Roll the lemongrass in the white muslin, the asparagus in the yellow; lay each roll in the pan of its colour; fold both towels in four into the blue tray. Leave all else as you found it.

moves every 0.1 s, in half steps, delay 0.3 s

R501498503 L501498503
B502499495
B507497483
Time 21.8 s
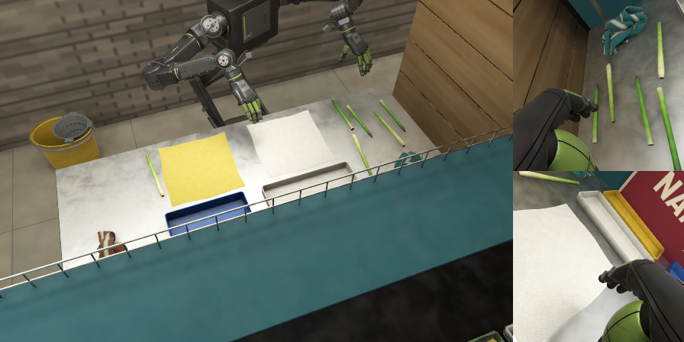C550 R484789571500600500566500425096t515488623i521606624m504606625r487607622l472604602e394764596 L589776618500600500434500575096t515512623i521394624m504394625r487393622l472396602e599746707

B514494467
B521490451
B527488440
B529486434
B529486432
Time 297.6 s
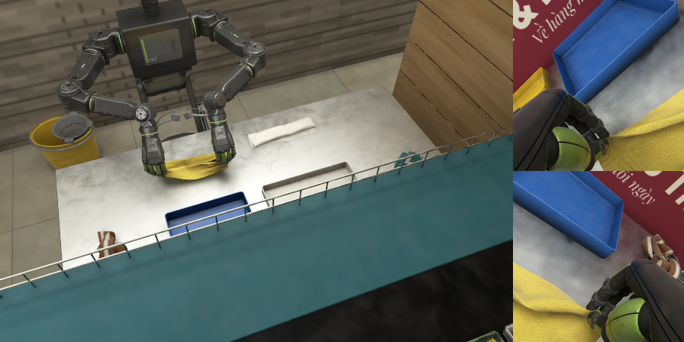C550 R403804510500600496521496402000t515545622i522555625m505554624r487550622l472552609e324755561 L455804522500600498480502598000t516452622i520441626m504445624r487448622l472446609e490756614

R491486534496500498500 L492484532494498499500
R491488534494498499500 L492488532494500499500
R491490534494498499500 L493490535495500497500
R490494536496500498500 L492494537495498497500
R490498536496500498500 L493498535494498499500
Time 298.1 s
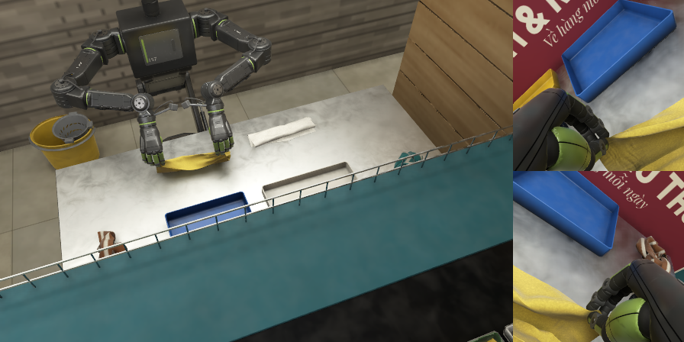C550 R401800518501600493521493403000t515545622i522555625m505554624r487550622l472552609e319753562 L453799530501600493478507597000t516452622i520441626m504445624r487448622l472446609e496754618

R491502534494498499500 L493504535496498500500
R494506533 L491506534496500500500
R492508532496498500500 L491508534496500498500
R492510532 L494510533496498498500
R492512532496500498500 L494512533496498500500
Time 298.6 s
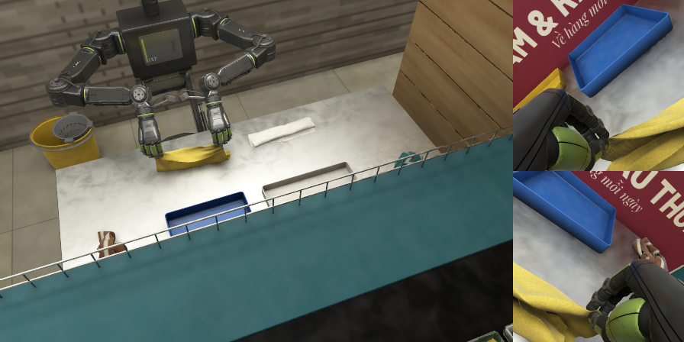C550 R399799527503599487522487403000t515545622i522555625m505554624r487550622l472552609e314753564 L452798538503599488477513597000t516452622i520441626m504445624r487448622l472446609e500754623

R493514530496500498500 L493514530
R494516529 L494518529498500499500
R492518528 L494520529
R493520526498500499500 L493522526
R494522524 L494522524498500499500
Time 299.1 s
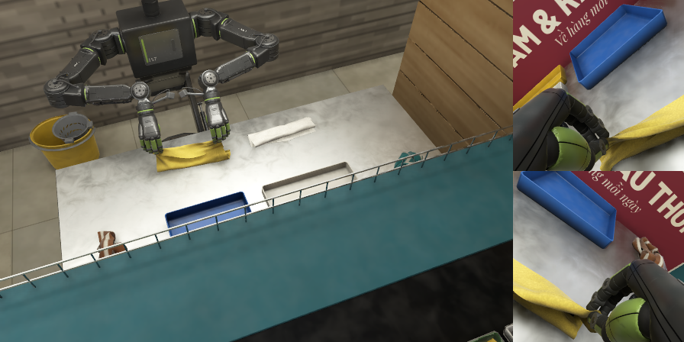C550 R397802535504599484523483404000t515545622i522555625m505554624r487550622l472552609e312755564 L450802546503599484477516596000t516452622i520441626m504445624r487448622l472446609e503756627

R495524522497500501500 L495524522496500498500
R496526521496500500500 L496526521496500500500
R496524516494500499500 L496526516494500499500
R497522514492500498500 L498524512492500498500
R497518510495500497500 L497518510
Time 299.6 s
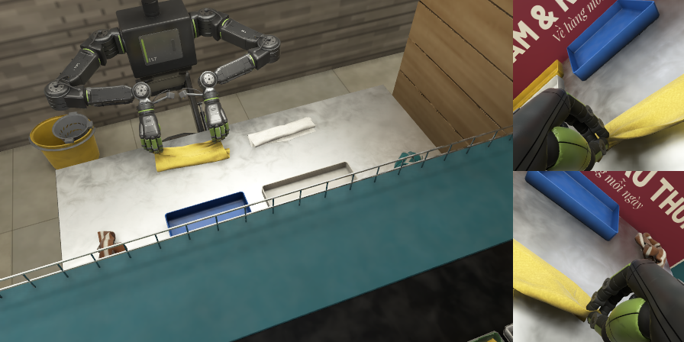C550 R395809541504598482523482404000t515545622i522555625m505554624r487550622l472552609e311759565 L448808553504598482477518596000t516452622i520441626m504445624r487448622l472446609e505760629

R498512508496498498500 L497514510496500498500
R497506505
R498502504498500499500
hold
hold
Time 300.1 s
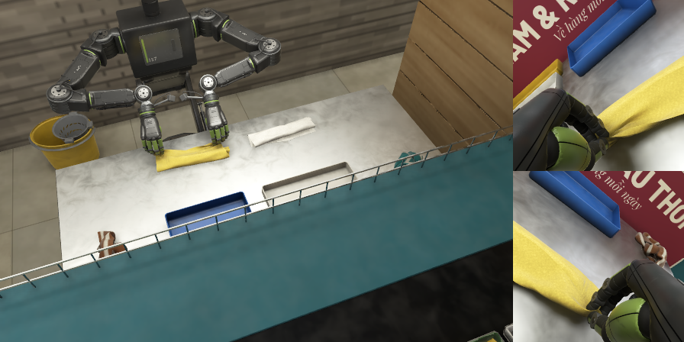C550 R395814543506597477523476406000t515545622i522555625m505554624r487550622l472552609e311763565 L448814555506597477477523595000t516452622i520441626m504445624r487448622l472446609e505764630

L499498502
R501500503 L499500502
R500502504 L500504504
R501506507 L501506507
R501508507 L501508507
R501508507 L501510507
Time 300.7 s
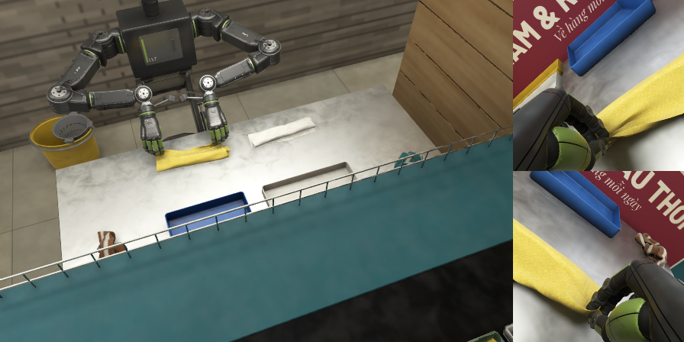C550 R395815544506597476523476406000t515545622i522555625m505554624r487550622l472552609e311763565 L448815556506597477477524594000t516452622i520441626m504445624r487448622l472446609e505764630

R501508507 L501510507
R501506507 L501508507
R500504504 L502504505
R500502504
hold
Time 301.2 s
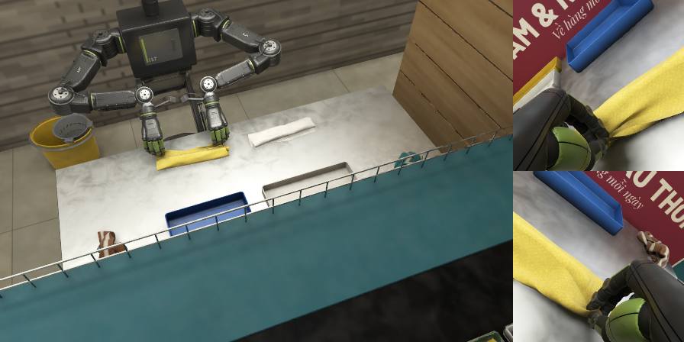C550 R395818545506597476523476406000t515545622i522555625m505554624r487550622l472552609e311765565 L448818557506597477477524594000t516452622i520441626m504445624r487448622l472446609e506766631

L499498502
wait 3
Rt503518492i498487495m500496498r500502500l500502500 Lt502485492i500514494m500504498r500498500l500499500
Rt501502498i499499498m499504500r500508500l499508501 Lt501500499i500504498m500496500r500491500l499493501
Rt500484502i500511500m499513501r500518500l499517501 Lt499519502i500492499m500487501r500484501l500489500
Rt501478502i500515500m500513501l500518500 Lt499525503i500488500m500486501r501488500l500486500
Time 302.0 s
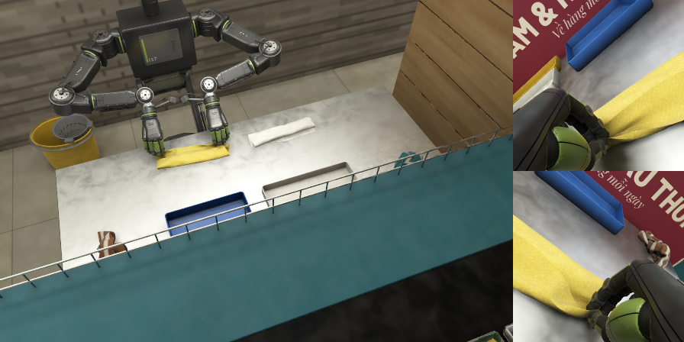C550 R395818546506597476523476406000t515545622i522555625m505554624r487550622l472552609e312765565 L448818557506597477477524594000t516452622i520441626m504445624r487448622l472446609e506766631

Rt500479502i500514501m500512501r501509500l501512499 Lt499523503i500488501m500488501r500491499
Rt500490500i500507500m500506500r500506500l501506499 Lt500511501m500495501r500494499l501492500
Rt500497500i500502500 Lt500503500i500499500m500498500
Rr500503500
hold
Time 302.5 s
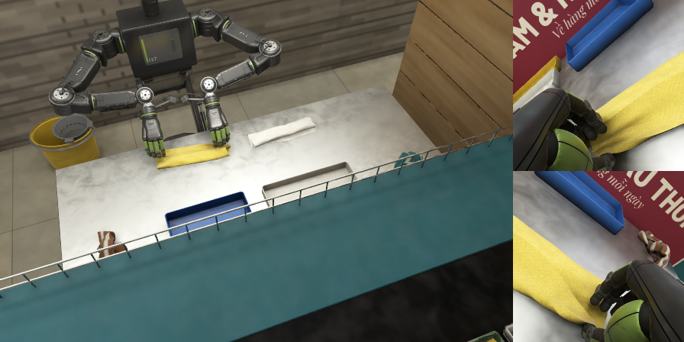C550 R395818546506597476523476406029t515525624i521569625m504568625r487567622l472571609e312765565 L448818557506597477477524594029t515474624i521430625m504431625r488433622l472431610e506766631

hold
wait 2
R497484505 L499490506
R497470510 L500480513
R509456509504500502500 L504468518500502500500
R522450505505500503500t500498500i500501500m500502500r500502500l500502500 L511464522500504500500
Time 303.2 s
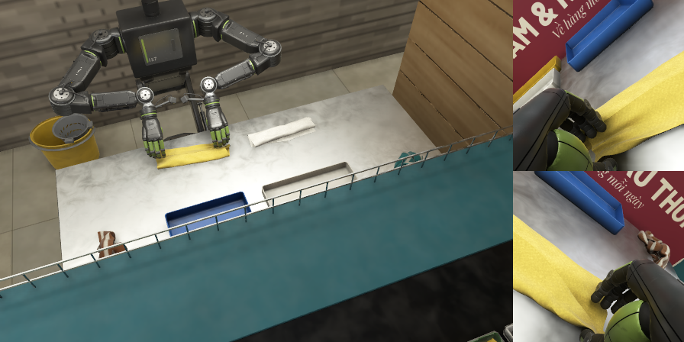C550 R395818546506597476523476406034t515522624i521571625m504571625r488571622l472574609e312765565 L448818557506597477477523594034t515477624i521429625m504429625r488429621l473427610e506766631

R541450499508500502500 L526466520502510501500
R552458496510500503500t500495500i500505500m500505500r500505500l500505500 L539472520505514503500
R553472494508500502500 L546474520506516501500
R547482495505500503500t500495500i500505500m500505500r500505500l500505500 L547476518506518501500
R538492497504500502500t500496500i500504500m500504500r500504500l500504500 L548480512504518500500
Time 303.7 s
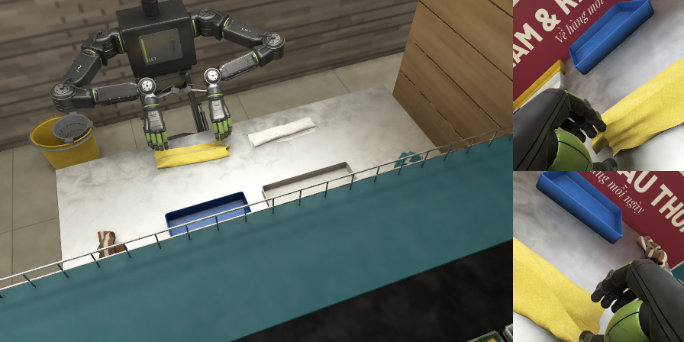C550 R401807546505598481523481405037t515521624i521572625m504573625r488573622l472575609e316760563 L452811562504597478482522596034t515477624i521429625m504429625r488429621l473427610e510762637

R535496498503500499500t500495500i500505500m500505500r500505500l500505500 L553486507503518499500
R533498497503500499500t500495500i500505500m500504500r500505500 L553492503502520501500
R533498497504500500500t500495500i500505500m500504500r500505500l500504500 L554496496502520501500
R533498497t500494500i500505500m500505500r500505500l501504500 L553498494502518501500
R532498499502500501500t500495500i500504500m500505500r500504500l500504500 L553500494500518500500
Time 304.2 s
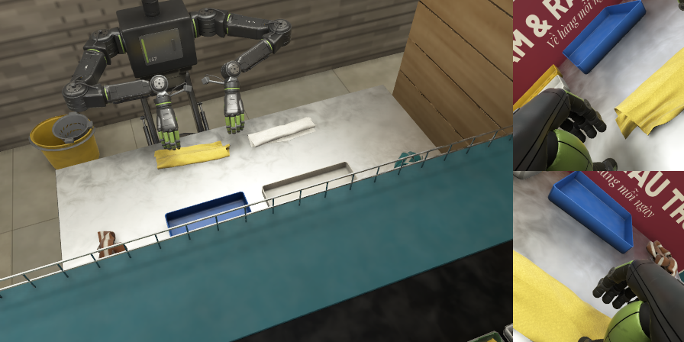C550 R413804545503599486523486404052t515514624i521580625m504581625r488581622l472583609e328757561 L466806565501598482498518598034t515477624i521429625m504429625r488429621l473427610e517757653

R530498500502500501500t500495500i500505500m500505500r500505500l500505499 L549500492498516499500
R525496500t500495500i500505500m500505500r500505500 L542500493498514499500
R519498499503500499500 L532500494500512500500
R514498498l500501500 L522498496501510498500
L512498499
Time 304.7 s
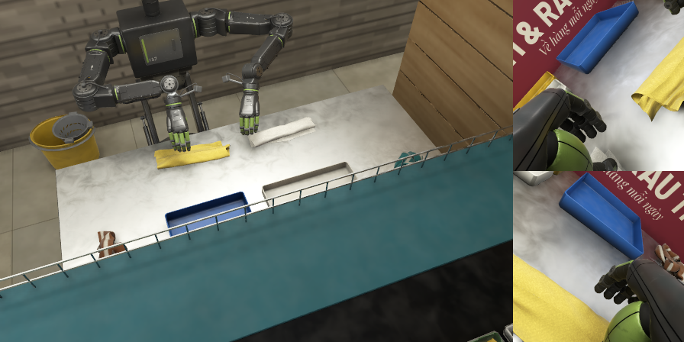C550 R422804544502599489523489403068t515506624i521588626m504588625r487589622l472591609e338757560 L480806563497598482514518597034t515477624i521429625m504429625r488429621l473427610e519756663

Rl500501500 L502498501
hold
hold
hold
hold
L496498500
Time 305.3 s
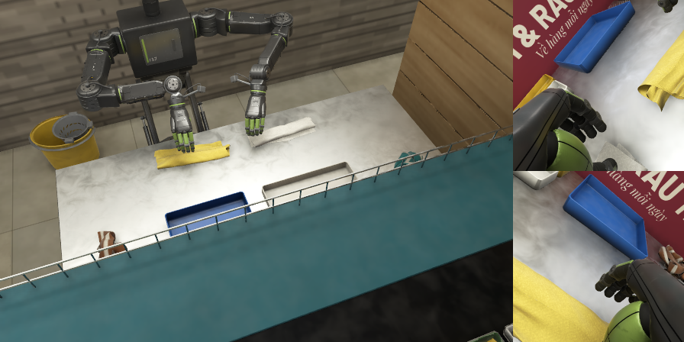C550 R425804544502599490523490403073t515503624i521591625m504591625r487591622l472592608e341757561 L485807562497598483519518596034t515477624i521429625m504429625r488429621l473427610e519756665

R496498500
hold
R497498501
hold
R500500500t500502500
R503506495502502501500t500501500i500499500m500499500
R507516486506502501500t500501500i500499500r500498500l500499500
R512528477511502501500t500506500i500497500m500498500
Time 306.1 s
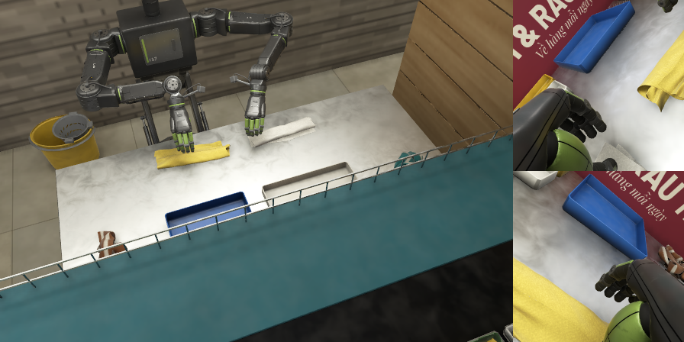C550 R424804544502599490523490403073t515503624i521591625m504591625r487591622l472592608e341757561 L484807562497598483519518596034t515477624i521429625m504429625r488429621l473427610e519756664

R517536473512504502500t500501500i500501500m501500500
R513538480508504502500i500499500m500499500
R506536489504502500500
R501532498i500499500 L495496502
R499530502500500500500
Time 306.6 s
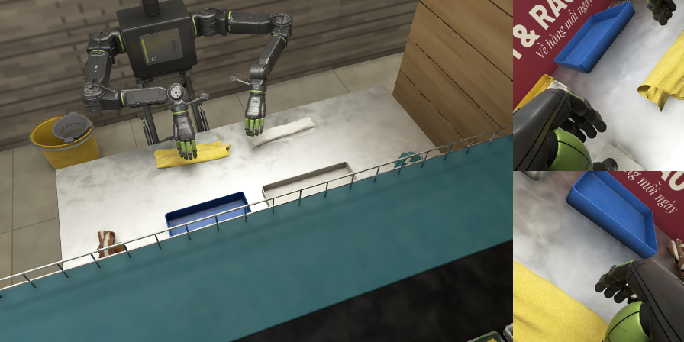C550 R427810539501600497521497402068t515507624i521589625m504590625r487589622l473588609e344760561 L484807562497598483519518597034t515477624i521429625m504429625r488429621l473427610e519756664

R499522502
R497514501
R497506501
hold
hold
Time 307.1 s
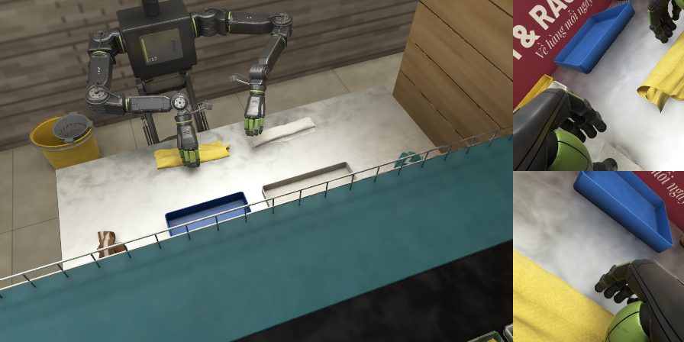C550 R429819538500600499520499402069t515505624i521589625m504589625r487589622l473588610e346764561 L484807562497598483519518596034t515477624i521429625m504429625r488429621l473427610e519756664

hold
Rt500503500i500499500r500494500l500498500
Rt501507500i500497500m500498500l500498500
Rt500502500i500499500m500499500l499499499
Rt500506500i500497500m500497500r500497500l499501498
Rt500502500i500499500m500499500
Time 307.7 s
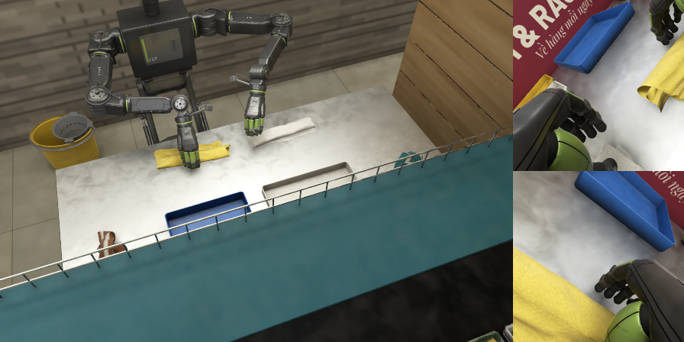C550 R429820538500600499520499402066t515508624i521587625m504588625r487585622l474583611e346765561 L484807562497598483519518596034t515477624i521429625m504429625r488429621l473427610e519756664

Rt500507500i500497500m500498500l499500498
Rt500501500i500499500m500499500r500498500
Rt500505500i500497500m500498500l500499500
Rt500499500i500497500m500496500r500501500l500501500
Rt500503500i500498500m500499500r500499500l500498500
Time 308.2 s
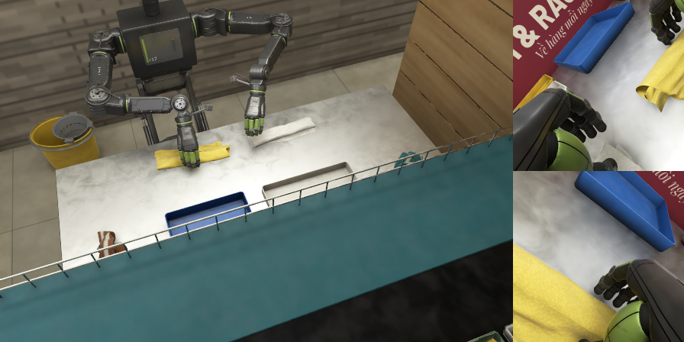C550 R429820538500600499520499402058t515513624i521585625m504586625r488582622l472583609e346765561 L484807562497598483519518596034t515477624i521429625m504429625r488429621l473427610e519756664

Rt500501500i500496500m500496500
Rt500503500i500498500m500499500r500496500l500496500
Rt500507500i500496500m500498500
Rt500501500i500499500r500496500l500497500
Rt500505500i500496500m500497500r500496500l500497500
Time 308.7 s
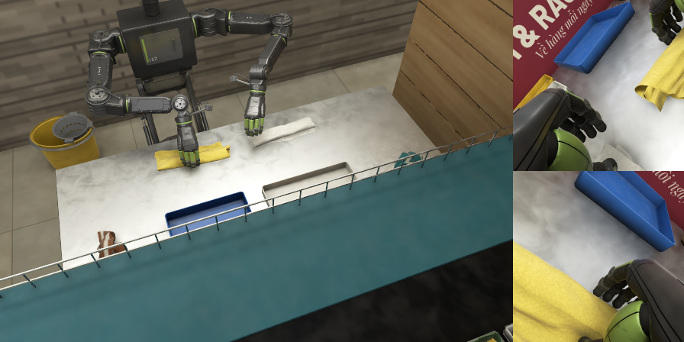C550 R429820538500600499520499402052t515515624i521580625m504582625r488580622l472581609e346765561 L484807562497598483519518596034t515477624i521429625m504429625r488429621l473427610e519756664

Rt500507499i500495500m500497500l500497500
Rt501509498i500494499m500496499
Rt501510498i500494499r500497500l500498500
R497498501i500493499m500497500
Rr500496499
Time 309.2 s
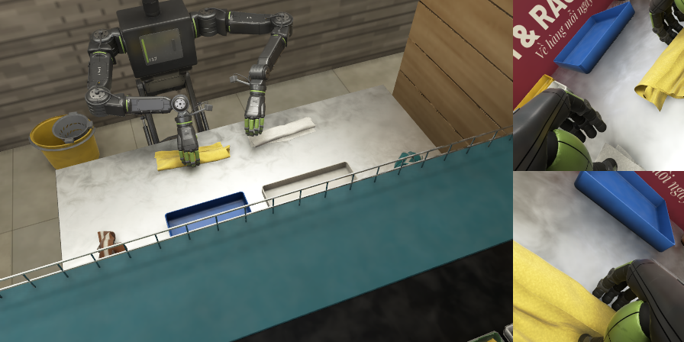C550 R429820538500600499520499402045t515518624i521578626m504578625r487576622l472576609e346765561 L484807562497598483519518596034t515477624i521429625m504429625r488429621l473427610e519756664

hold
Rt500510499l500499500
hold
Rr500497500l501499500
Rm500498500l501499500
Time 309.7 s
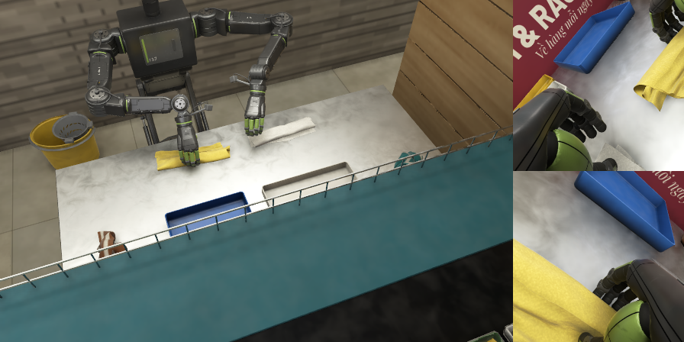C550 R429820538500600499520499402043t516519624i521577625m504576625r487574622l472575609e346765561 L484807562497598483519518597034t515477624i521429625m504429625r488429621l473427610e519756664

Rt500509499r500496500
Rt500508499l500499500
Rt500507499
Ri500496500m500499500
Rt500510498i500494499
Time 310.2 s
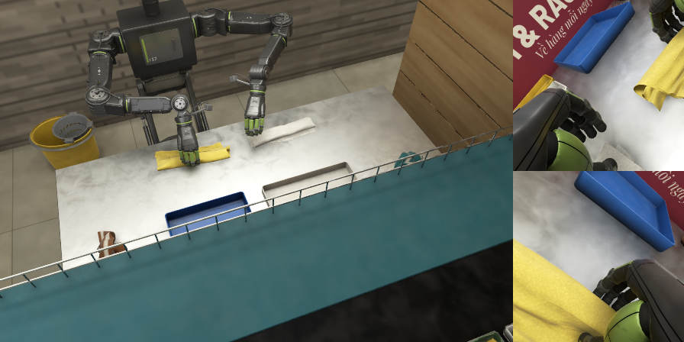C550 R429820538500600499520499402043t515518624i521576625m504576625r487574622l473573609e346764561 L484807562497598483519518597034t515477624i521429625m504429625r488429621l473427610e519756664

Rt500511498m500498499
hold
Ri500494499
hold
hold
hold
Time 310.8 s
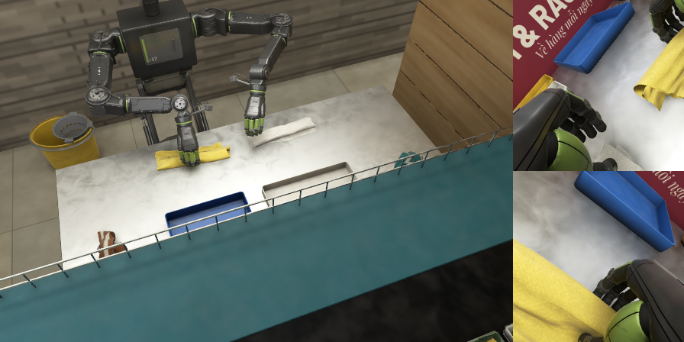C550 R429820538500600499520499402043t516518624i521576625m504576625r487574622l473573609e346764561 L484807562497598483519518596034t515477624i521429625m504429625r488429621l473427610e519756664

hold
R498494499
R499490497
R499484497
R500482496t500511499
R500482491i500494500
R501480489500498500500t501507499i500495500m500498500r500498500l500498500
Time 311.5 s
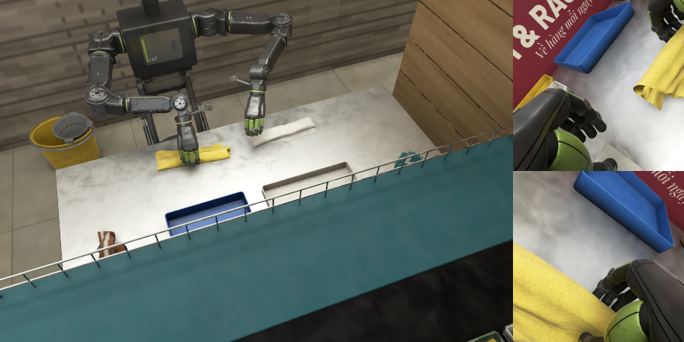C550 R429818537500600499520499402039t515521624i521575625m504575625r487572622l473573609e346764561 L484807562497598483519518596034t515477624i521429625m504429625r488429621l473427610e519756664

R502480488500496500500i500496500r500497500l500497500
R503482486500496500500t499492502i500503501m500499501r500503500l500503500
R504484484498496499500t499491502
R503488486499496497500
Ri500501500
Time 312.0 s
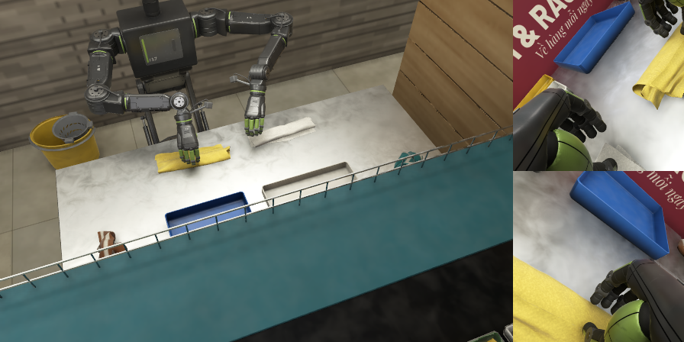C550 R430814535500600499522499402026t516530623i521568625m504573625r487569622l472571609e346762561 L484807562497598483519518597034t515477624i521429625m504429625r488429621l473427610e519756664

R496496498
R497498501500500500500
hold
R497498501t500499500i500501500m500501500
R494500499
R489502499
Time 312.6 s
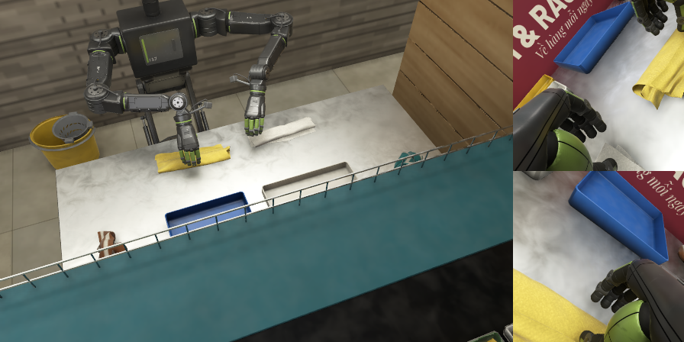C550 R430812532501600499524499403036t515521625i521572626m504573625r487573622l472575609e346760561 L484807562497598483519518596034t515477624i521429625m504429625r488429621l473427610e519756664

R489504499t500499500i500501500r500501500l500501500
R489504499
R489504499l500501500
R489506499
R488506496
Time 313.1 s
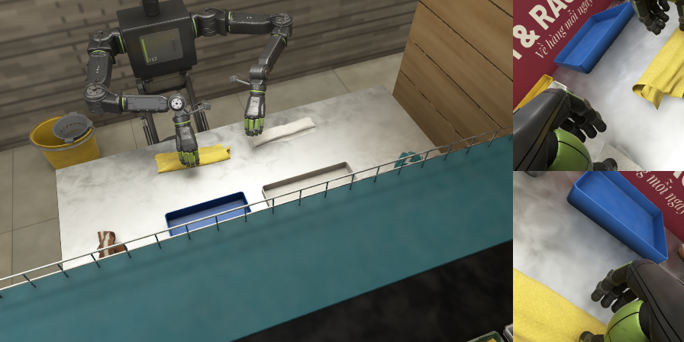C550 R429813531501600499524499403038t515520625i521574626m504574626r487574622l472576609e345761561 L484807562497598483519518597034t515477624i521429625m504429625r488429621l473427610e519756664

R488504496
R492506498
R495508502
R496508503
R496508503
